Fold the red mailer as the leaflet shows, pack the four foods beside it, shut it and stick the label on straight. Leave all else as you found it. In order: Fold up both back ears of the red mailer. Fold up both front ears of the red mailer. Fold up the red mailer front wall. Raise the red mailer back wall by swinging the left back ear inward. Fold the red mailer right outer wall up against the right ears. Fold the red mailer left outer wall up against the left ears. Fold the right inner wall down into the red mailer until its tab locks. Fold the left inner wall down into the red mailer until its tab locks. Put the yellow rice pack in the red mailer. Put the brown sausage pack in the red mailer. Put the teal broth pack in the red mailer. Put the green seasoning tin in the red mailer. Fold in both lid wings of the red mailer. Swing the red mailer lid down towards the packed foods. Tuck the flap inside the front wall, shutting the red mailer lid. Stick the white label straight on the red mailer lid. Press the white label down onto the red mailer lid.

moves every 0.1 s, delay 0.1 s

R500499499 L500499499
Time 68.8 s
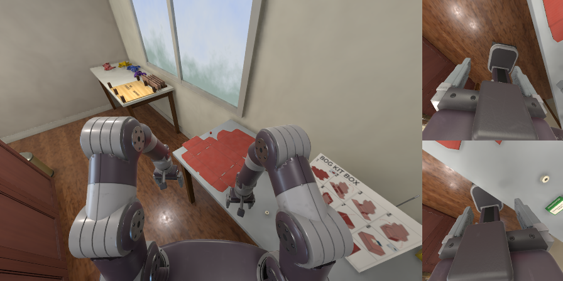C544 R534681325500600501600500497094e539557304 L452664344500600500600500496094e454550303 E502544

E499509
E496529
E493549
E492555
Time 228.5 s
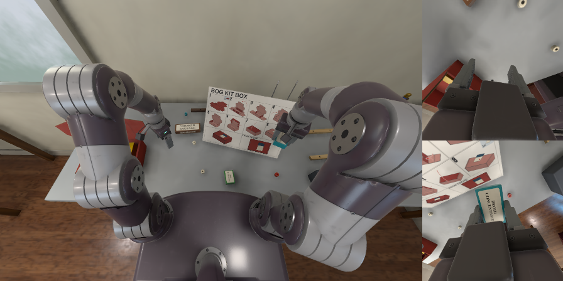C557 R573627333503599510589502454049e552535271 L448649348498600500569501427076e451541299 E500557

L541502545502525499500
L536506547502526499500
L526514550503527499500
L516520551503527500500
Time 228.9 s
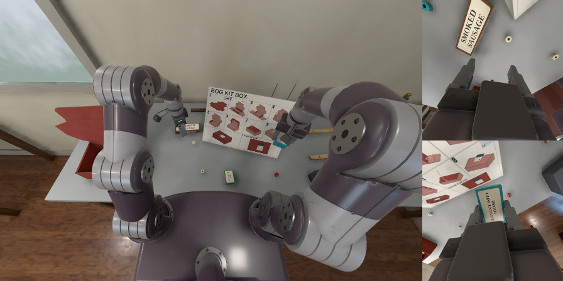C557 R573627333503599510589502454049e552535271 L465652370499600502534502406076e460552315 E500557

L508519543503523500500
L503515531502517500500
L501508516502509500500
hold
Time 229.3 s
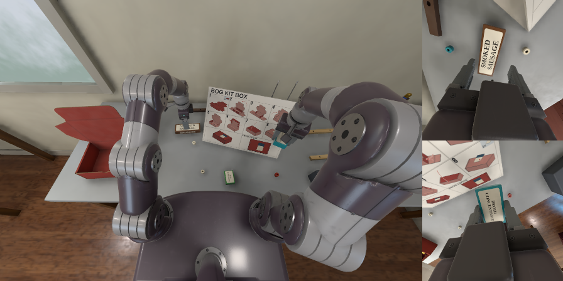C557 R573627333503599510589502454049e552535270 L467659384499600504509504401076e461562324 E500557

L500500500
hold
L499502500
L496512503499501500500
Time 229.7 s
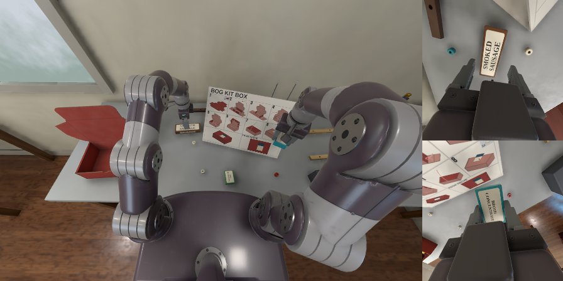C557 R573627333503599510589502454049e552535271 L467659384499600505509505401076e461563325 E500557

L494523506499502500500
L495531505499502499500
L497531502
L499521499
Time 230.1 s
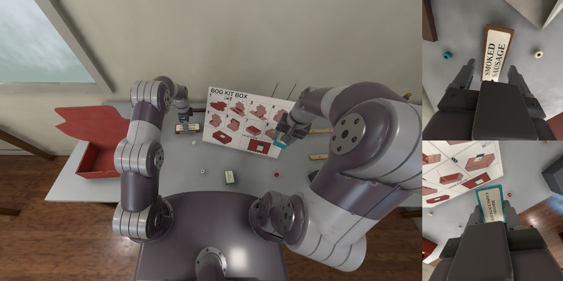C557 R573627333503599510589502454049e552535270 L465671386500600503507503400076e460571330 E500557

L500510499501500500497
L500505499
L500506499
L499506499500500500497
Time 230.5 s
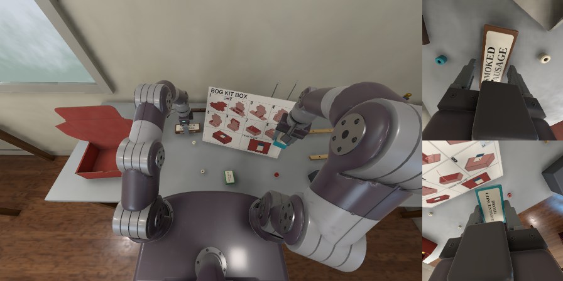C557 R573627333503599510589502454049e552535271 L465675387500600504507504400073e460573331 E500557

L499505499
L500503499500500500497
hold
L500499499500500500497
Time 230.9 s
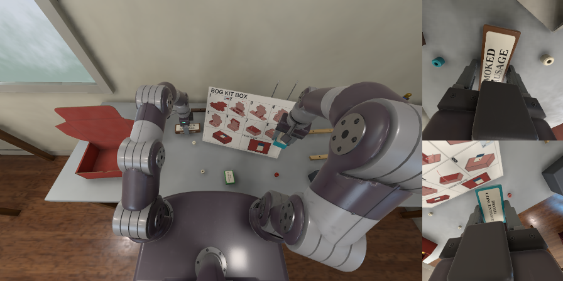C557 R573627333503599510589502454049e552535271 L465677386500600503507503400067e461575332 E500557

hold
L499499499500500500497
hold
L500499499500500500497
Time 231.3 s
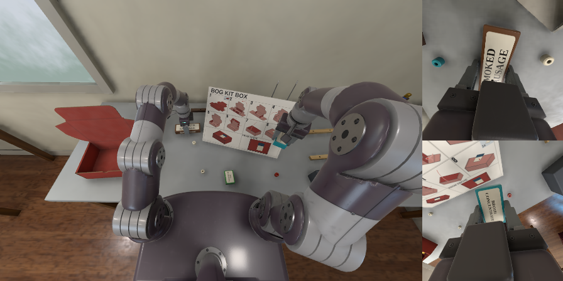C557 R573627333503599510589502454049e552535271 L465677386500600503507503400061e461575332 E500557

L500499499
L500499499500500500497
hold
L500499499501500500497
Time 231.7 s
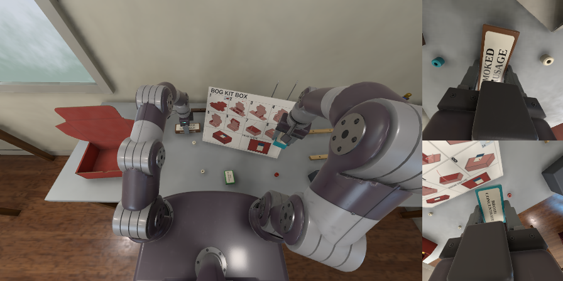C557 R573627333503599510589502454049e552535271 L465677386500600503507503400055e461575332 E500557

hold
hold
hold
L499472499
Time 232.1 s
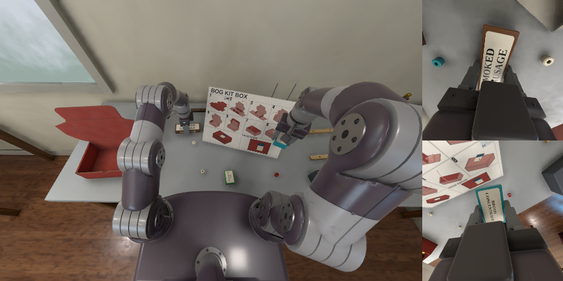C557 R573627333503599510589502454049e552535271 L465677386500600504507504400054e461574331 E500557

L499447495
L497440481500500500500
L494449464
L488464450
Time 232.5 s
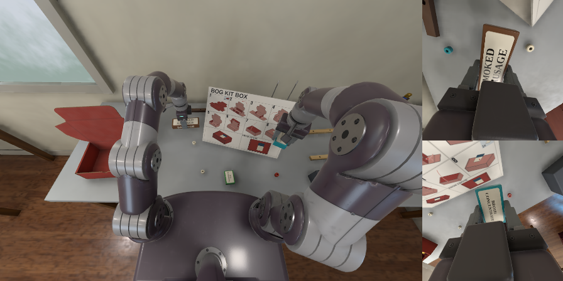C557 R573627333503599510589502454049e552535270 L464656379500600504507504400054e459558320 E500557

L482478442499500500500
L473487441
L465492444498500500500
L458495448
